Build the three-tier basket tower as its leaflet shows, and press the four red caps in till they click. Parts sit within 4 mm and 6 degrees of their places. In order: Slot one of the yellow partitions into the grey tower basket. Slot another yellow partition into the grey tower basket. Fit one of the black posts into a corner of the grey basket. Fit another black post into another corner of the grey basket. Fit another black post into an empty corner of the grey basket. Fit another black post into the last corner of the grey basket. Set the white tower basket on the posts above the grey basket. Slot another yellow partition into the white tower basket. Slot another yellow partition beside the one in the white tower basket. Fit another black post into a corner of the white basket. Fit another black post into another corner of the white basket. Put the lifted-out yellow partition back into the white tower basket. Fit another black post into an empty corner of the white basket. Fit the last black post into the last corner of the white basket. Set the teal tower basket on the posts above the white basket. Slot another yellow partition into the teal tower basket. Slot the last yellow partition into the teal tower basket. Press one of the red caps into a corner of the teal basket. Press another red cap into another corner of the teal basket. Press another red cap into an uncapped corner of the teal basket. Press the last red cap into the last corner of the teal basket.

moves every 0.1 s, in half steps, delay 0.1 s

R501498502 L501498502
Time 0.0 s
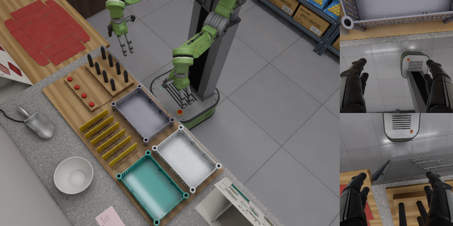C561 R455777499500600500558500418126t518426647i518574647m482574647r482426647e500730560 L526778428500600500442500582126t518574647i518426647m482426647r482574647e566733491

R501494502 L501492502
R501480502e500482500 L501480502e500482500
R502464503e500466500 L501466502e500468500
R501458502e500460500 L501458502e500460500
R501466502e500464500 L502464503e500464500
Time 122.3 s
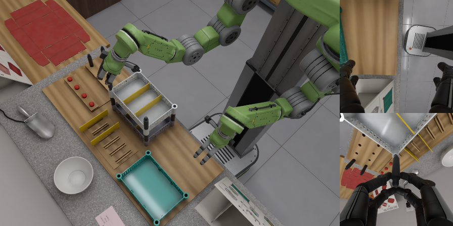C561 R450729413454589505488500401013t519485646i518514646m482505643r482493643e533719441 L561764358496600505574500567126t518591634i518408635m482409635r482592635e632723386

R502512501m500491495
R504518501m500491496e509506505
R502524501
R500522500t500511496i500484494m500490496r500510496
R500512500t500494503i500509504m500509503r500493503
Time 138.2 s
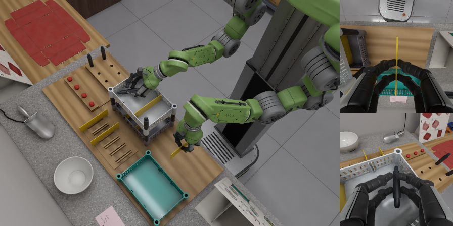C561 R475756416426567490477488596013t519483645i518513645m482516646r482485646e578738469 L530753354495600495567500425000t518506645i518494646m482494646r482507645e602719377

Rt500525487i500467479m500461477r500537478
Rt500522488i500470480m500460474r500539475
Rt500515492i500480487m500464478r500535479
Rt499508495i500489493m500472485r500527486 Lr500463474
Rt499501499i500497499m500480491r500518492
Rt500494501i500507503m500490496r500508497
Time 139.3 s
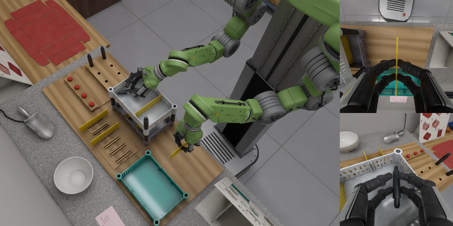C561 R475756416426567490477488596000t518492641i518503640m482515646r482486645e577738469 L530753354495600495567500425000t518506645i518494646m482494646r482507645e602719377

Rt500517490i500476484m500460474
Rt500511494i500485491m500467481r500532482
Rt500504498i500493497m500475488r500523489
Rt500498501i500502502m500484494r500514495
Rt500491503i500512505m500494498r500504499
Rt500490503i500514506m500497499r500502500
Rt500498501i500504502m500489496r500509497
Rt500514493i500481490m500473486r500525487
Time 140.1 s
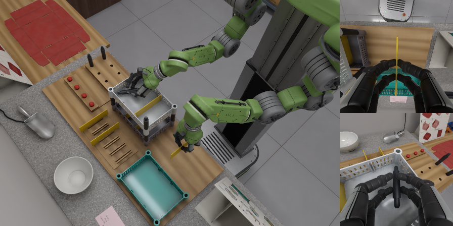C561 R475756416426567490477488596014t518483644i518513645m482516646r482485646e577738469 L530753354495600495567500425000t518506645i518494646m482494646r482507645e602719377

Rt500526486i500465477m500460474r500538476
Rt500522488m500460474r500539475
Rt500514493i500480488m500463478r500535479
Rt500508496i500489494m500471485r500527486
Rt500501499i500497499m500480491r500519492
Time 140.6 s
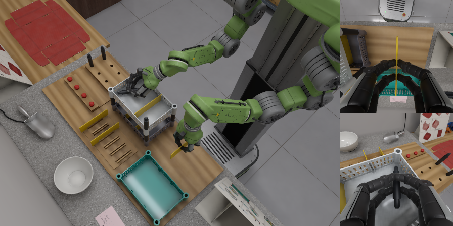C561 R475756416426567490477488596000t518492641i518503640m482514645r482486645e577738469 L530753354495600495567500425000t518506645i518494646m482494646r482507645e602719377

Rt500494502i500506503m500489496r500509497
Rt500489504i500514505m500497499r500502500
R502490501i500512505
R502470501t500506498i500493497m500481492r500518493
R500454500t500522489i500472484m500466481r500533481 Li500539469m500538469
R502448501t500526486i500466477m500459474r500540474
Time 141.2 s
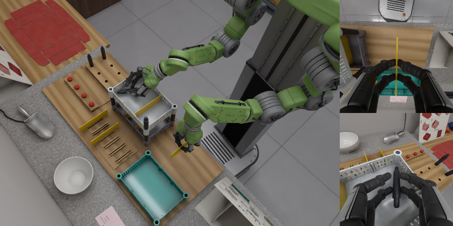C561 R475752416426567490476488596004t518488643i518508642m482515646r482485646e576737468 L530753354495600495567500425000t518506645i518494646m482494646r482507645e602719377

R502450501t500517490i500477484m500460474
R502454501t500511494i500485491m500467481r500532482
R502466501t500504498i500493497m500476488r500524488
Rt500497501i500502502m500485494r500515494
Rt500491503i500512505m500495498r500505498
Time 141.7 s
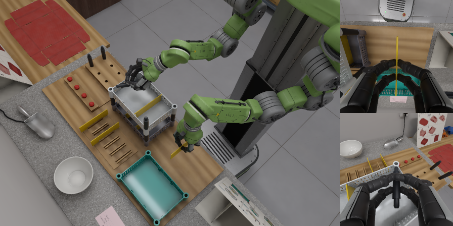C561 R475742416426567490477488596000t518491642i518503640m482514646r482486646e574735466 L530753354495600495567500425000t518506645i518494645m482495645r482507645e602719377

Rt500490503i500514505m500497499r500502499
Rt500498501i500504501m500490496r500510496
Rt500514494i500481490m500473487r500526487
R504498501t500526487i500466478m500461475r500539476
Rt500522488i500471481m500460474r500539475
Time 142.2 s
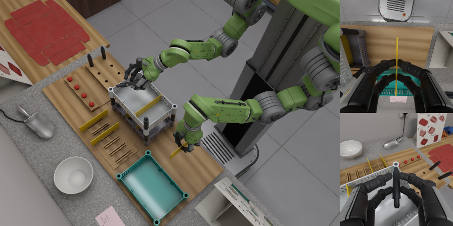C561 R475742416426567490477488596000t518492641i518503640m482514646r482486645e574735466 L530753354495600495567500425000t518506645i518494645m482495645r482507645e602719377

R504498501t500514492i500481488m500464477r500536478
Rt500508496i500489495m500472485r500528486
Rt500501499i500498500m500480491r500519492
Rt500494502i500507503m500490496r500510496
Rt500489504i500514506m500498500r500502500
Ri500512505m500497499
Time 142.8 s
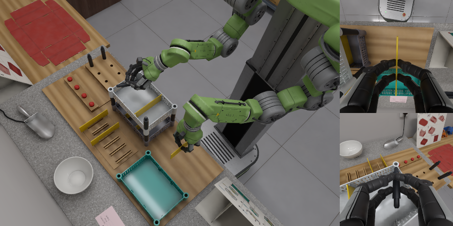C561 R475742416426567490477488596001t518489642i518506641m482514646r482485646e574735466 L530753354495600495567500425000t518506645i518494645m482495645r482507645e602719377

Rt500505498i500494497m500483492r500516493
Rt500521490i500473484m500468481r500532482
Rt500527486i500465477m500460474r500540474
Rt500517490i500478485m500463476r500538476
Rt500509495i500487493m500471484r500530484
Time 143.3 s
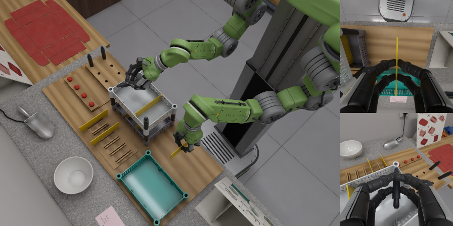C561 R475742416426567490477488596000t518492641i518502639m482513645r482486645e574735466 L530753354495600495567500425000t518506645i518494645m482495645r482507645e602719377

Rt500502499i500496499m500479491r500521491
Rt500496502i500505503m500488496r500512496
Rt500489504i500514506m500498500r500502500
hold
Rt500504498i500495498m500483493r500517493
Rt500520490i500474485m500468482r500532482
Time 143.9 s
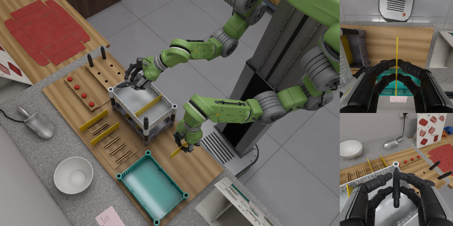C561 R475742416426567490477488596016t518482645i518514645m482515646r482484646e574735466 L530753354495600495567500425000t518506645i518494645m482495645r482507645e602719377

Rt500527485i500465476m500460473r500540473
Rt500518490i500476483r500539474
Rt500511494i500484490m500467480r500533481
Rt500505497i500492496m500476487r500524488
Rt500498500i500501501m500485493r500515493
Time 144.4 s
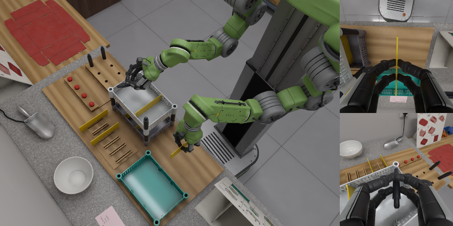C561 R475742416426567490477488596000t518492641i518503639m482513646r482486645e574735466 L530753354495600495567500425000t518506645i518494645m482495645r482507645e602719377

Rt500491503i500511505m500494498r500505498
Rt500490504i500514506m500498499r500502500
Rt500496502i500506503m500492497r500508498
Rt500513495i500484491m500476488r500525488
Rt500525486i500467478m500463476r500538476
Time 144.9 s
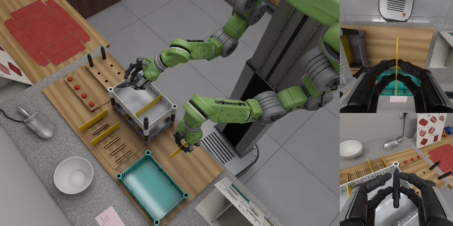C561 R475742416426567490477488596006t518487643i518509643m482514646r482486646e574735466 L530753354495600495567500425000t518506645i518494645m482495645r482507645e602719377

Rt500523487i500469479m500461474r500539474
Rt500515492i500480488m500464478r500535478
Rt500508496i500488494m500472485r500527485
Rt500502499i500497499m500481491r500519491
Rt500495502i500506503m500490496r500510496
Rt500489504i500514506m500499500r500501500
hold
Rt500503499i500496499m500486495r500514495
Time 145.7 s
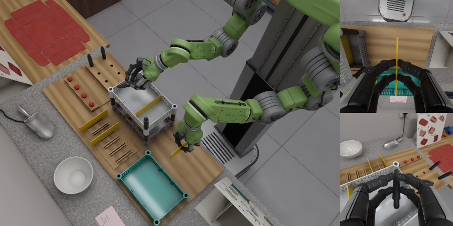C561 R475742416426567490477488596015t518483645i518513644m482514646r482485646e574735466 L530753354495600495567500425000t518506645i518494645m482495645r482507645e602719377

Rt500519491i500475486m500471484r500529484
Rt500527485i500465476m500461474r500539474
R508508496496500499500t500519489i500475483r500538475
R517524487488500498500t500512494i500485491m500479487r500521487
R521536481484500497500t500488505i500515508m500510505r500491505
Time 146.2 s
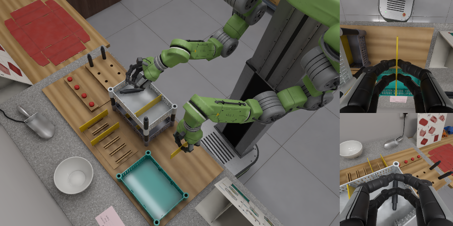C561 R476743415426567489477490597000t518492641i518502639m482504642r482495642e575736468 L530753354495600495567500425000t518506645i518494645m482495645r482507645e602719377

R519538481486500498500t500490505m500511505r500490505 Lm500539468r500463475
R514534488490500499500
R508530494494500498500
R505526497t500500501i500501501
R503524499t500501500i500499500m500500501r500500501
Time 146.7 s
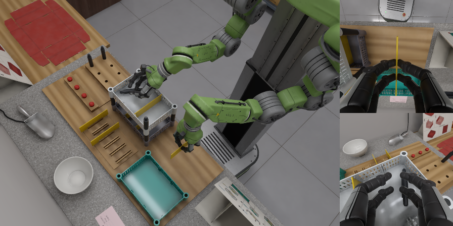C561 R479753412428567483477500597018t518483646i518516647m482515646r482485647e578738470 L530753354495600495567500425000t518507645i518494645m482495645r482507645e602719377

R504520501t500502500m500500501r500501500
R501510503t500505498i500491496m500492497r500510496
Rt500515493i500476489m500476488r500524488
Rt500522488i500467481m500467480r500533480
Rt500495502i500506503m500505502r500495502
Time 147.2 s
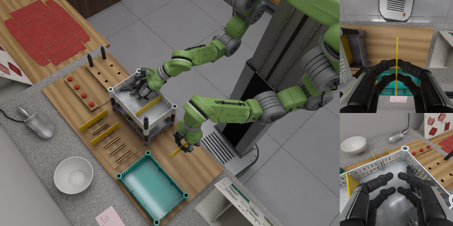C561 R479756412428567483477500597000t518492643i518503641m482505643r482494643e579739471 L530753354495600495567500425000t518507645i518494645m482495645r482507645e602719377

Rt500496502i500505503m500501501r500499501
Rt500494502i500508503m500505501r500495501
Rt500492502i500511503m500510502r500490502
Rt500490502i500515502m500515502r500485502
Ri500512502r500488502
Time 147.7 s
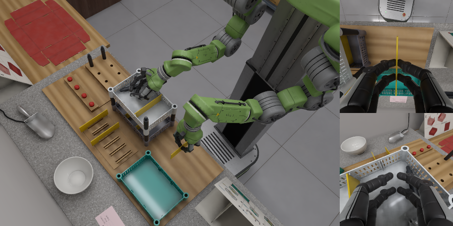C561 R479756412428567483477500597014t518483646i518513645m482513645r482487645e579739471 L530753354495600495567500425000t518507645i518494645m482495645r482507645e602719377

hold
hold
hold
R500492500500504494500t500501500
R496482499502508488500
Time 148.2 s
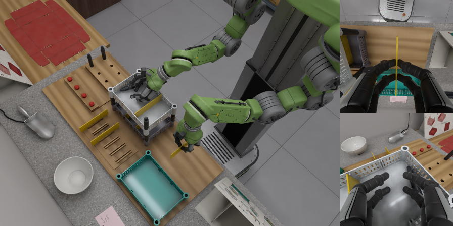C561 R479756412428568483477500597029t518477647i518522647m482522646r482478646e578738470 L530753354495600495567500425000t518507645i518494645m482495645r482507645e602719377

R493476496504512482500m500499500
R491476495504514476500
R493480496504514476500
R495486496503514478500
R499494497504512482500
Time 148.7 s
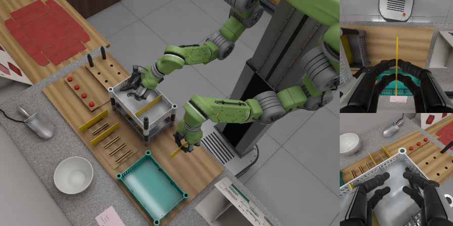C561 R477751411441580493488501599028t518478646i518522647m482522646r482478646e566733460 L530753354495600495567500425000t518507645i518494645m482495645r482507645e602719377

R500500500502508488500
R502502501500504494500
hold
hold
Rm500511500
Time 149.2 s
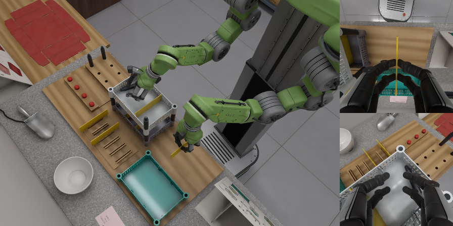C561 R477751411447585496494501600028t518478646i518522647m482522646r482478646e563731458 L530753354495600495567500425000t518507645i518494645m482495645r482507645e602719377

Rm500518502
Rm500518502
Rm500518501
Rm500517500
Rm500514500
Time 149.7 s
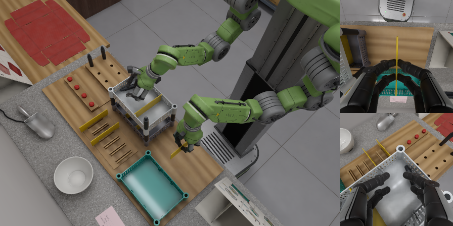C561 R477751410447585496494500600028t518478647i518522647m482549648r482478646e563731458 L530753354495600495567500425000t518507645i518494645m482495645r482507645e602719377

Rm500511500
Rm500508500
Rm500508500
Rm500507500
Rm500507499
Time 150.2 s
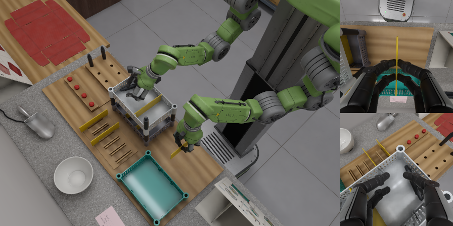C561 R477751410447585496494500600028t518478647i518522647m482561649r482478646e564731458 L530753354495600495567500425000t518507645i518494645m482495645r482507645e602719377

Rm500507499
Rm500506499
Rm500505499
Rm500505499
Rm500505499
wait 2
R499504502501504498500
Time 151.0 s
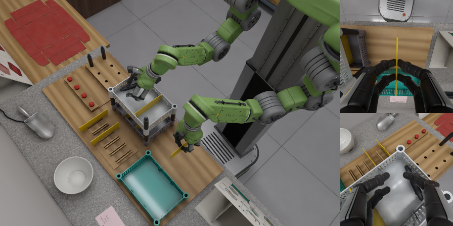C561 R477751410447585496494500600028t518478647i518522647m482574646r482478646e564731458 L530753354495600495567500425000t518507645i518494645m482495645r482507645e602719377

R496510505501506496500
R497514503501504498500
R499516502500502500500
R502516501
R504516501
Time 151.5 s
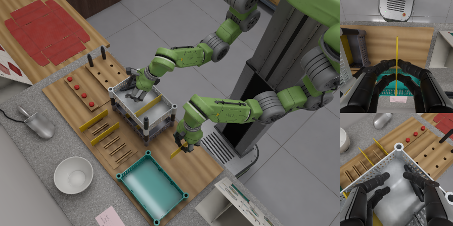C561 R476755411448586498497500600028t518478647i518522647m482574646r482478646e563732457 L530753354495600495567500425000t518507645i518494645m482495645r482507645e602719377

R504510501
hold
hold
Rm500497500
Rm500486504
Rm500482505
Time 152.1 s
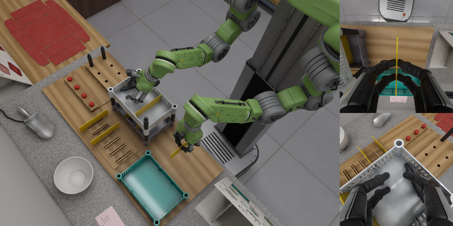C561 R476757411448586498497500600028t518478647i518522647m482572647r482478646e563733458 L530753354495600495567500425000t518507645i518494645m482495645r482507645e602719377

Rm500481504
Rm500481503
Rm500481502
Rm500481501
Rm500481500
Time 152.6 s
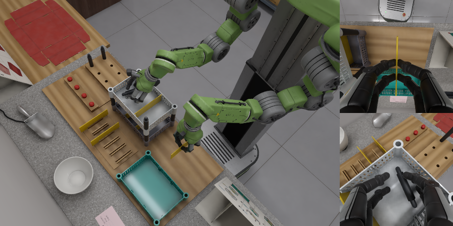C561 R476756411448585499497499600028t518478647i518522647m482550652r482478646e563732457 L530752354495600495567500425000t518507645i518494645m482495645r482507645e602719377

Rm500481500
Rm500482499
Rm500482498
Rm500482498
Rm500482497
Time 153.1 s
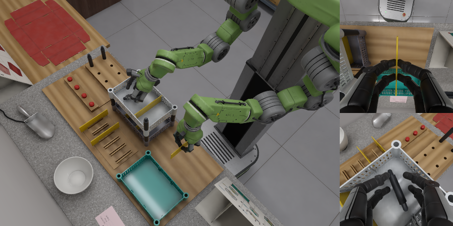C561 R476756411448586499497499600028t518478647i518522647m482530651r482478646e563732457 L530753354495600495567500425000t518507645i518494645m482495645r482507645e602719377

Rm500487496
Rm500495497
Rm500504498
Rm500507498
Rm500505499
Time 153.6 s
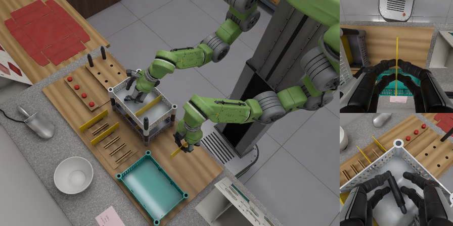C561 R476757411448586498497500600028t518478647i518522647m482519647r482478646e563733458 L530753354495600495567500425000t518507645i518494645m482495645r482507645e602719377

Rm500502500
Rm500501501
R504500501499496502500
R506500502499490504500
R510498503498484506500
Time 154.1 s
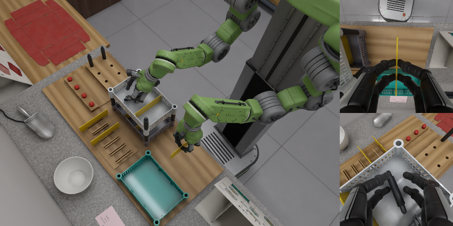C561 R476757411447585496493500600028t518478647i518522647m482523647r482478646e565733459 L530753354495600495567500425000t518507645i518494645m482495645r482507645e602719377

R512498502499478508500
R512498502499474510500
R512500502496474511500
R512502502496476511500
R512502502497476510500
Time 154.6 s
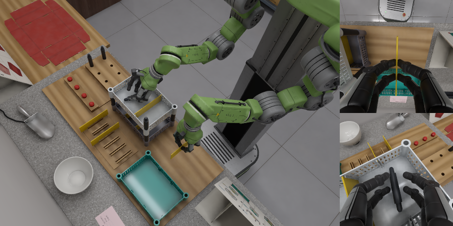C561 R479757411443580484473501596028t518478647i518522647m482523647r482478646e572736465 L530753354495600495567500425000t518507645i518494645m482495645r482507645e602719377

R512502502498478508500
R510504501498484506500
R506504502499490504500m500499500
Rm500499501
hold
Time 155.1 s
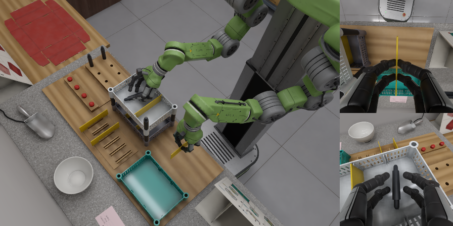C561 R480757411441576474459500591028t518478647i518522647m482523647r482478646e577737468 L530753354495600495567500425000t518507645i518494645m482495645r482507645e602719377

Lm500539467r500464476
Rr500503500
Rm500493500r500507502
Rm500493502r500508502
Rr500508501
Rm500496501r500508501
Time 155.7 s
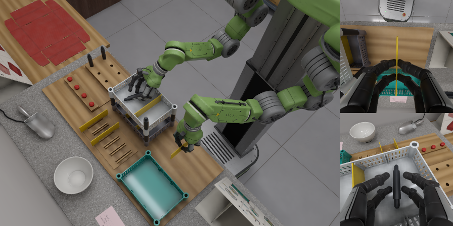C561 R480756411441576473459500591028t518478647i518522647m482517649r482485648e576737468 L530753354495600495567500425000t518507645i518495645m482495645r482507646e602719377

Rm500496500r500509500
Rr500509499
Rm500495500
Rm500493500r500506499
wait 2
Rm499495499r499507498
Rr499508498
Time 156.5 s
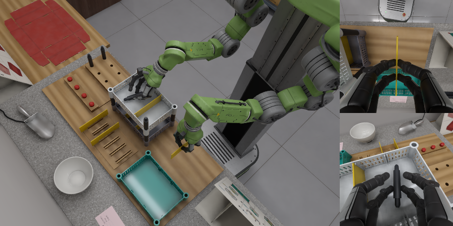C561 R481756411441576473459500591028t518478647i518522647m482517650r482487650e576737468 L530753354495600495567500425000t518507645i518495645m482495645r482507646e602719377

Rr499508498
R500506500r499508498
R499504502
R499498502
R499492502
R500488500m500494499
R502488501m500493499
R504490501
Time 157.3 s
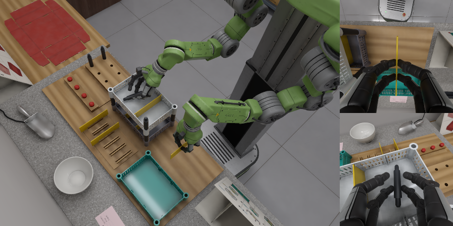C561 R480754411441577474459500591028t518478647i518522647m482518651r482487650e576736468 L530753354495600495567500425000t518507645i518495645m482495645r482507646e602719377

Rm500492499r500506498
Rm500492499
Rm500492499
hold
R500480500498502499500
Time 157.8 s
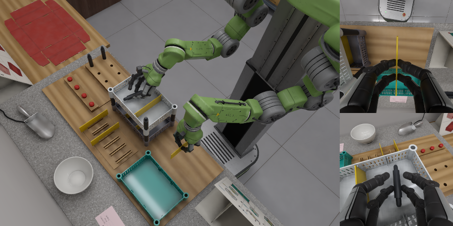C561 R480754411441577474459500591028t518479647i518522647m482518652r482487650e576736467 L530753354495600495567500425000t518507645i518495645m482495645r482507646e602719377

R500452500496504501500
R494438500489510503500
R485438499478518503500
R482440498473522504500
R482444496473522506500
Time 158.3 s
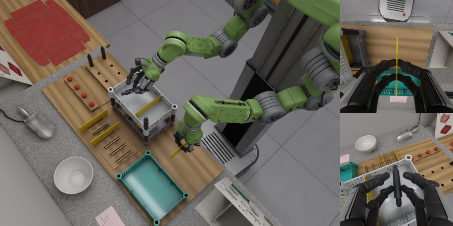C561 R478741411438572471468511594028t518479647i518522647m482518652r482487650e572735465 L530753354495600495567500425000t518507645i518495645m482495645r482507646e602719377

R484454497477520505500
R490466499484514503500
R496480501478520497500
R500492500466532487500
R502498501454544479500
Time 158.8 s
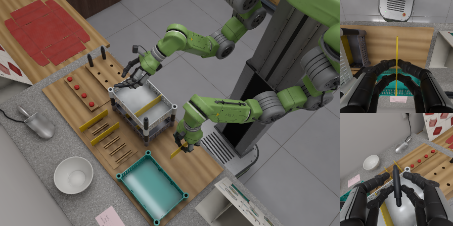C561 R474731410431566469488532594028t518479647i518522647m482518652r482487650e570735464 L530753354495600495567500425000t518507645i518495645m482495645r482507646e602719377

R504500501441556475500
R502500501432566470500
R502498501429568466500
R502498501429568466500
R502498501429570466500
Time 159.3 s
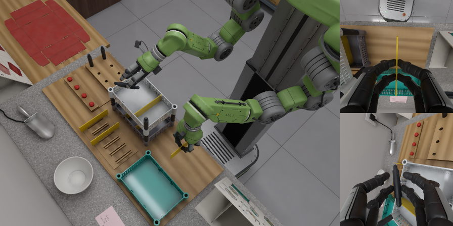C561 R474731410431566469552574542028t518479647i518522647m482518652r482487650e568738463 L530753354495600495567500425000t518507645i518495645m482495645r482507646e602719377

R504500501427570466500
R504500499426570468500
R502498501426570468500
R502498501427570466500
R502498501429570466500
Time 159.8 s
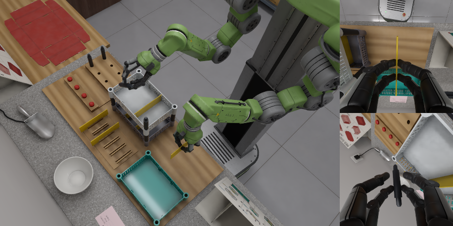C561 R474731410431565468572556458028t518479647i518522647m482518652r482487650e566741461 L530753354495600495567500425000t518507645i518495645m482495645r482507646e602719377

R502498501429568466500
R502500501434562470500
R502498501445552476500
R490498505467532485500
R469498511487512494500
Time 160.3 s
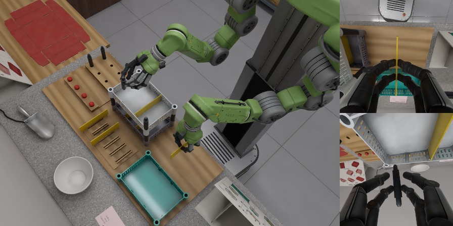C561 R473731410431565469538496408028t518479647i518522647m482518652r482487650e564742460 L530753354495600495567500425000t518507645i518495645m482495645r482507646e602719377

R448500517
R434500521500500500500
R446508518
R469516511
R490514505
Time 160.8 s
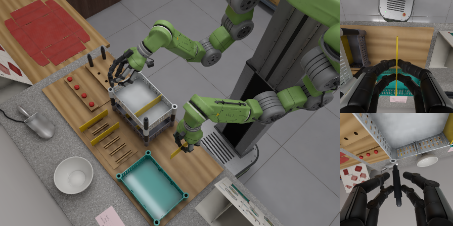C561 R459733414432566469538495407028t518478647i518522647m482518652r482487650e556742458 L530753354495600495567500425000t518507645i518495645m482495645r482507646e602719377

R501504503
hold
hold
R503502499495500503500
R503506499492500504500
